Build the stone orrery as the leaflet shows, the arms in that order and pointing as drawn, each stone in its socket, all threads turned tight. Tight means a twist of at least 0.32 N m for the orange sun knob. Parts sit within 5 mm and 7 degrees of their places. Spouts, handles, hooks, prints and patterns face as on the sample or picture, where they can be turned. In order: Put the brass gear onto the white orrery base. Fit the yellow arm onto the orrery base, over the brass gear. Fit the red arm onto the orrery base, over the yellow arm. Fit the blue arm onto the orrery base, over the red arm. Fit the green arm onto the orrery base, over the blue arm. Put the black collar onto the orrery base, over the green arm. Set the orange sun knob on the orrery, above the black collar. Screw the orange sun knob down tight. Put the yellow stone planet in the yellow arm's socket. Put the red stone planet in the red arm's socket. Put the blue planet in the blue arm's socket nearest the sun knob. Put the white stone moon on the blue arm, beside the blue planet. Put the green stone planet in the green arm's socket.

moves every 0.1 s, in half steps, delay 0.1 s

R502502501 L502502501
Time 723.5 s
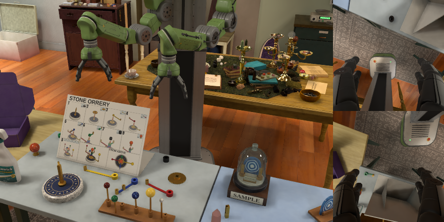C528 R418648615500600500600500501126t518426647i518574647m482574647r482426647e469612667 L505654581500600500400500499126t518574647i518426647m482426647r482574647e550608642

R502496501 L502496501
R502482501e500476500 L501480503e498478499
R503464504e500460500 L501464503e500462500
R503454504e500452500 L503456504e498452499
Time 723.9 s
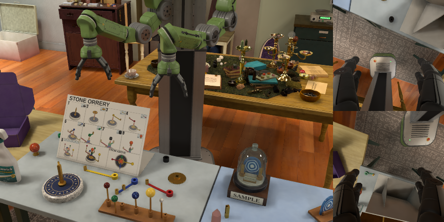C528 R418644615500600500600500501126t518426647i518574647m482574647r482426647e469608667 L504649581500600500400500499126t518574647i518426647m482426647r482574647e550604642

R503454504e498450499 L503454504e498452499
R501458503e498452499 L502458501e499454497
R502472501e500462500 L502472501e500460500
R502488501 L502488501
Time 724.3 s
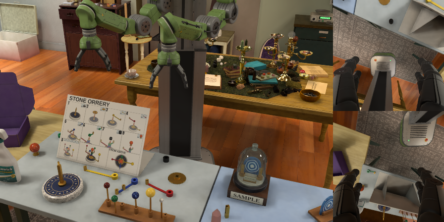C528 R418635615500600500600500501126t518426647i518574647m482574647r482426647e469599667 L505641581500600500400500499126t518574647i518426647m482426647r482574647e550594642

hold
hold
hold
hold
hold
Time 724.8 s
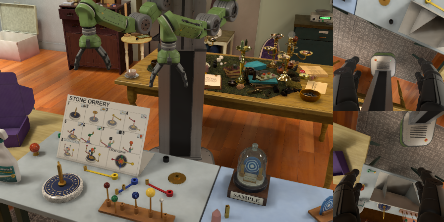C528 R418634615500600500600500501126t518426647i518574647m482574647r482426647e469598667 L505640581500600500400500499126t518574647i518426647m482426647r482574647e550594642

hold
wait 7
Rt500503500i500498500m500498500r500502500 L515502501500482500500t500497500i500503500m500503500r500497500
R504498502t500508500i500492500m500492500r500508500 L533504497500462500500t500492500i500509500m500509500r500491500
R504498502t500512500i500488500m500488500r500512500 L561506495500448500500t500488500i500512500m500512500r500488500
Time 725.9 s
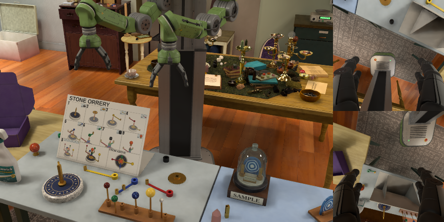C528 R418634615500600500600500501126t518428647i518572647m482572647r482428647e469598667 L507640581500600500401500489126t518572647i518428647m482428647r482572647e551595642

Rt500511500i500489500m500489500r500511500 L586508495500438500500t500489500i500511500m500511500r500489500
Rt500508500i500489500m500489500r500511500 L601512496500434500500t500492500i500511500m500511500r500489500
Rt500506500i500489500m500489500r500511500 L607514497500432500500t500494500i500511500m500511500r500489500
Rt500504500i500489500m500489500r500511500 L611516499500432500500t500495500i500511500m500511500r500489500
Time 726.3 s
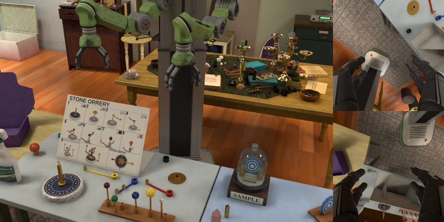C528 R418634615500600500600500501101t518441647i518558647m482558647r482442647e469598667 L525642579499600500416500446100t518559647i518442647m482442647r482558647e561600647

Rt500505500i500489500m500489500r500511500 L610516501501434498500t500495500i500511500m500511500r500489500
Rt500507500i500489497m500489497r500511497 L609516507501436498500t500493500i500511500m500511500r500489500
Rt500508500i500489493m500489493r500511493 L610516509501436498500t500492500i500511500m500511500r500489500
Rt500509500i500488487m500488487r500512487 L610516514501436498500t500491500i500512500m500512500r500488500
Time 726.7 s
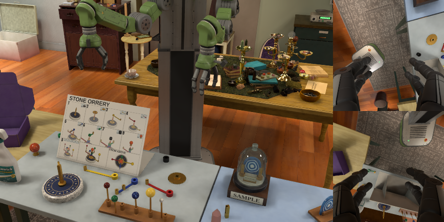C528 R418634615500600500600500501080t518448647i518544646m482544646r482456646e469598667 L549645580499600500453499412080t518552647i518456647m482456647r482544647e569604652

Rt500509496i500489486m500489486r500511486 L608516518501436498500t500491500i500512500m500512500r500488500
Rt500509493i500490490m500490490r500510490 L608516522501436498500t500491500i500512500m500512500r500488500
Rt500508490i500497496m500497496r500503496 L607518528501438498500t500492500i500505500m500505500r500495500
Rt500511487i500497499m500497499r500503499 L606518534499438497500t500489500i500504500m500504500r500495500
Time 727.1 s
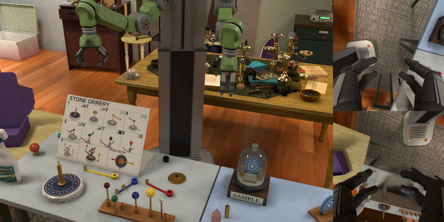C528 R418634615500600500600500501054t518460642i518530631m482530631r482470631e469598667 L573648583499600500500500400055t518540647i518469647m482469647r482531647e575607659

Rt500511490 L604516538501436498500t500495500r500498500
Rt500510498i500491497m500491497r500509497 L601516543501434498500t500491498i500516496m500516496r500484496
Rt500495505i500499500m500499500r500501500 L599518549502434496500t500497500i500501500m500501500r500499500
Rt500497500 L596518554502436496500t500495499i500505499m500505499r500496499
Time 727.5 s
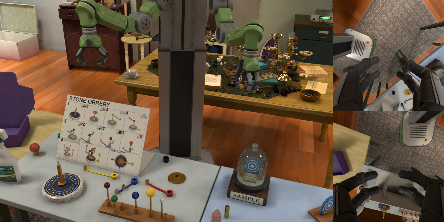C528 R418634615500600500600500501037t518472633i518525630m482525630r482475630e469598667 L595651592499600500547500412037t518531646i518477646m482477646r482523646e577610665

Rt500499496 L593516559501434498500t500498500i500493501m500493501r500507501
Rt500504495 L589516566501434498500
L585516571501434498500t500500501i500496501m500496501
L580516577501432498500
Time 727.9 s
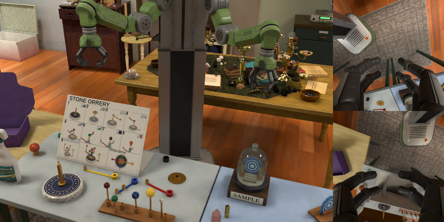C528 R418634615500600500600500501041t518471631i518527631m482527631r482473631e469598667 L615654605499600500584501445039t518528646i518473646m482473646r482527646e577613670

Rt500501500 L574516583501432498500
L565516588503434499500
L558516593503434499500
L551516598503432499500
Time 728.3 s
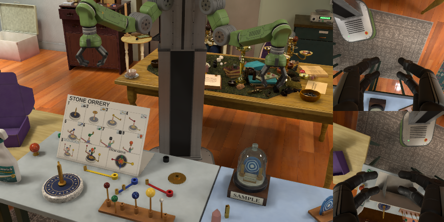C528 R418634615500600500600500501040t518472631i518527631m482527631r482473631e469598667 L630657623499600499600501493040t518528647i518472647m482472647r482528646e575615674

L544514602501432498500
L539514603501434498500
L533514607503436499500
L525514608503436499500
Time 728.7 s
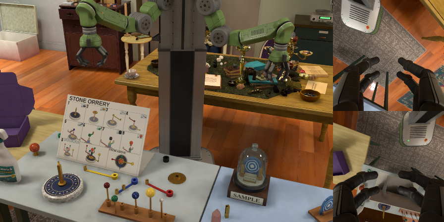C528 R418634615500600500600500501040t518472631i518527631m482527631r482473631e469598667 L639659645500600499590501543040t518528647i518472647m482472647r482528646e571617676

L520514609503436499500
L517514610502436501500
L514512608502438501500
L510512607503440499500
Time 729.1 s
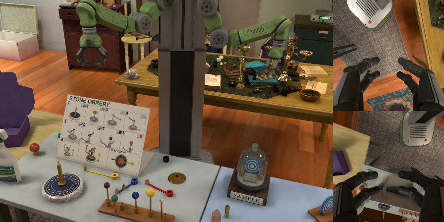C528 R418634615500600500600500501040t518472631i518527631m482527631r482473631e469598667 L643662669499600498560502580040t518528647i518472647m482472647r482528646e569618675

L508512598503442499500
L503514581504450502500
L502512557504460502500
L501508530503478499500
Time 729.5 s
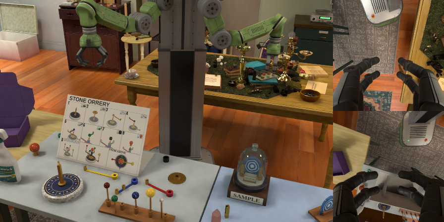C528 R418634615500600500600500501040t518472631i518527631m482527631r482473631e469598667 L644664688499600499523501597040t518528647i518472647m482472647r482528646e571619674

L502504510
hold
hold
hold
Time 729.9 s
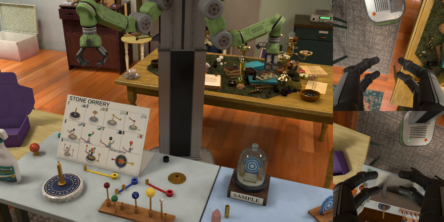C528 R418634615500600500600500501040t518472631i518527631m482527631r482473631e469598667 L645664690500600500517500599040t518528647i518472647m482472647r482528646e571619674

hold
R499504502
L501506503
hold
L500504500
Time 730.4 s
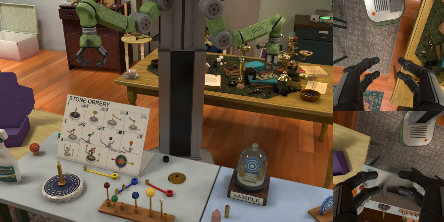C528 R418634615500600500600500501040t518472631i518527631m482527631r482473631e469598667 L645665690500600500517500599040t518528647i518472647m482472647r482528646e571620674

hold
hold
R486498488
R469494473
R455498456
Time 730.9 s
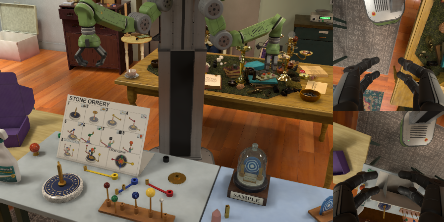C528 R415633612500600500600500501040t518472631i518527631m482527631r482473631e466597664 L645665690500600500517500599040t518528647i518472647m482472647r482528646e571620674

R448506448e454482454
R449508447e456478455
R454506449e459484457
R465504459
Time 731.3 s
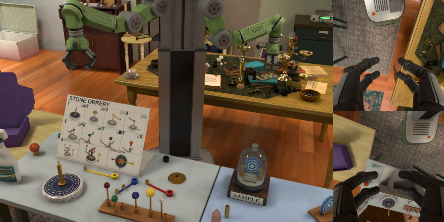C528 R404634601501600501600499501040t518472631i518528631m482528631r482472631e456594653 L644665690500600500517500599040t518528647i518472647m482472647r482528646e571619674

R474502471
R485502485
hold
hold
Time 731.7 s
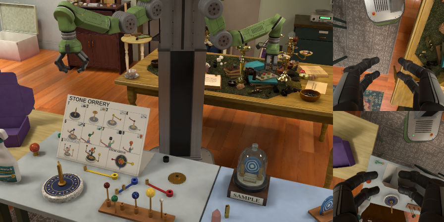C528 R400634597500600500600500501040t518472631i518528631m482528631r482472631e452593650 L645665690500600500517500599040t518528647i518472647m482472647r482528646e571619674

hold
hold
R501502503501498503500
R498508504503496504500
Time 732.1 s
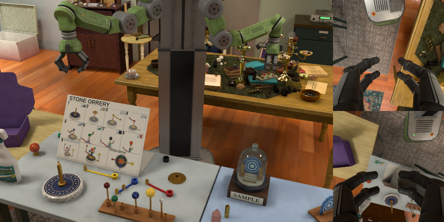C528 R401634597500600500600500502040t518472631i518528631m482528631r482472631e452594650 L645665690500600500517500599040t518528647i518472647m482472647r482528646e571619674

R496514507507494508500
R495520509511490513500
R494524511515486519500
R491528513518480523500e522506505
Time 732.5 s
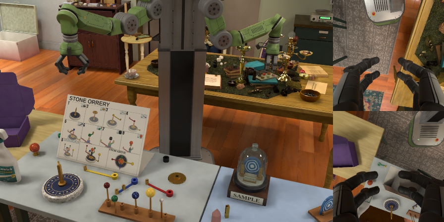C528 R399638599490599508599509510040t518472631i518528631m482528631r482472631e455596650 L645665690500600500517500599040t518528647i518472647m482472647r482528646e571619674

R488530514520476526500e525504508
R486528511522472532500e528508508
R484524505525466538500e530512511
R483518498526458541500e532510512
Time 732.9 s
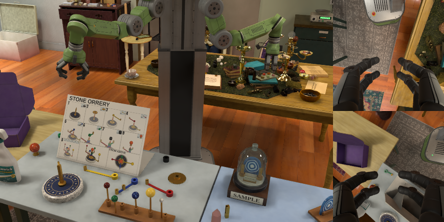C528 R395643601465591520590528534040t518472631i518528631m482528631r482472631e460598652 L645665690500600500517500599040t518528647i518472647m482472647r482528646e571619674

R484512487527452543500e534510517 Le500498500
R489504474527446548500e534512522 Le500502500
R499496459526440550500e534516526
R512490441527434552500e534514531
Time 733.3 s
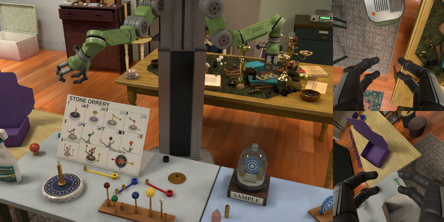C528 R392643595429569515556542571040t518472631i518528631m482528631r482472631e468601656 L645665690500600500517500599040t518528647i518472647m482472647r482528646e571619674

R531488423526426554500e531512536 Le502498501
R557490408525418551500e528510542 Le502500501
R587494396525410551500e525510547 Le502502501
R620502393523404550500e520508553 Le502502501
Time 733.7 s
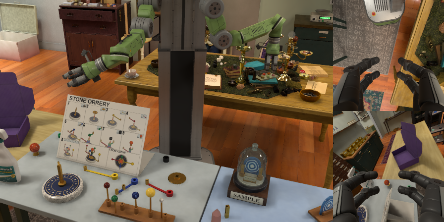C528 R403640574410537476489534594040t518472631i518528631m482528631r482472631e474603664 L645665690500600500517500599040t518528647i518472647m482472647r482528646e571619674

R656516398525398547500e514506555
R689532413526394545500e507504556 Le500500500
R712536429522392545500e501502550 Le500502500
R722522441517392545500e497502541
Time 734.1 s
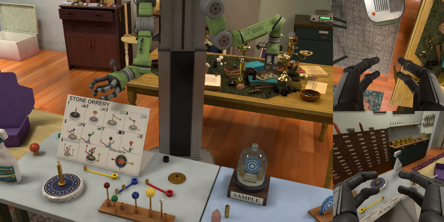C528 R443644553441520422420501560040t518472631i518528631m482528631r482472631e475604674 L645665690500600500517500599040t518528647i518472647m482472647r482528646e571620674

R724506454512396547500e496500525
R723508473510398550500e494504515
R716522499514400559500e496504507
R699538524513404570500 Le500488500
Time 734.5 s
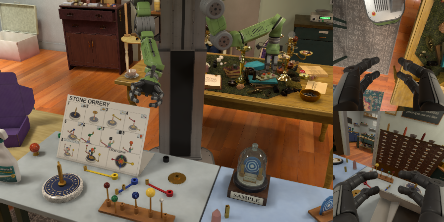C528 R493647546503520402408462490040t518472631i518528631m482528631r482472631e475605677 L645665690500600500517500599040t518528647i518472647m482472647r482528646e571620674

R677550544512408576500
R649564561512414578500e499506497
R615572573510420577500
R582576576508426576500
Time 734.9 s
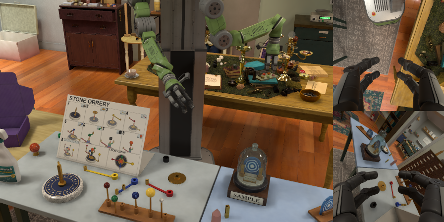C528 R527661559543543421466426442040t518472631i518528631m482528631r482472631e475606676 L645665690500600500517500599040t518528647i518472647m482472647r482528646e571620674

R555574573508432572500e501506494
R530572569507440569500e502512496 Le500494500
R506564562505448564500e502508496
R490554551505456559500e503500495
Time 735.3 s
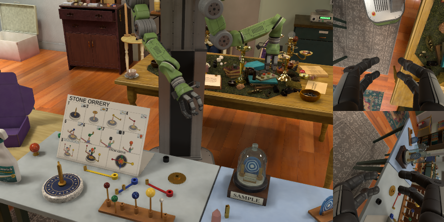C528 R535677575544570444533429438040t518472631i518528631m482528631r482472631e475608675 L645665690500600500517500599040t518528647i518472647m482472647r482528646e571619674

R481548542506462555500e503500495
R476536533505468547500e503500495
R474528525502474539500e501500498
R475520518501478532500e501500498
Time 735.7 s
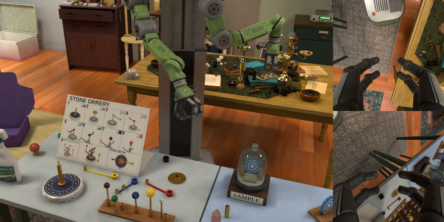C528 R529686583528585455570450449040t518472631i518528631m482528631r482472631e475608674 L645665690500600500517500599040t518528647i518472647m482472647r482528646e571619674

R479514514502484526500e501500498
R485508508502490519500e501500498
R491506504501494512500
hold
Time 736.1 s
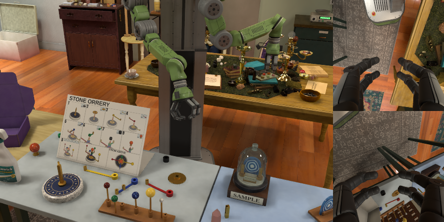C528 R526688585519589458581462456040t518472631i518528631m482528631r482472631e475609674 L645665690500600500517500599040t518528647i518472647m482472647r482528646e571619674

hold
R500502500509500505500
R500502500520500510500
R502502496526502516500
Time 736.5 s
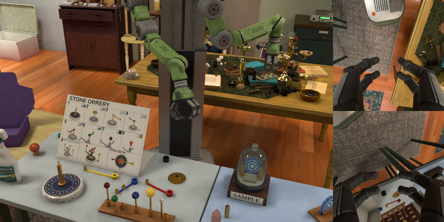C528 R526688586515592464583468454040t518472631i518528631m482528631r482472631e477608670 L645665690500600500517500599040t518528647i518472647m482472647r482528646e571619674

R502502496529502517500
R502502496531500518500
R500500496532500517500
R499500497527500514500
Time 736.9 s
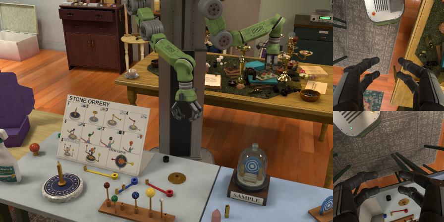C528 R526688585503599486585490448040t518472631i518528631m482528631r482472631e486605657 L645665690500600500517500599040t518528647i518472647m482472647r482528646e571619674

R500500500521500511500
R499502502512500506500
hold
R499502502
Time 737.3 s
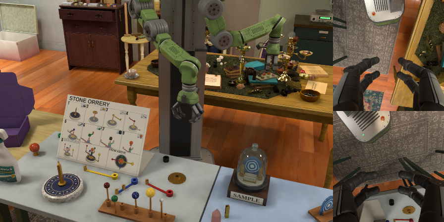C528 R526688585497600496585500448040t518472631i518528631m482528631r482472631e489603651 L645665690500600500517500599040t518528647i518472647m482472647r482528646e571619674

hold
hold
B505497502
B513492505
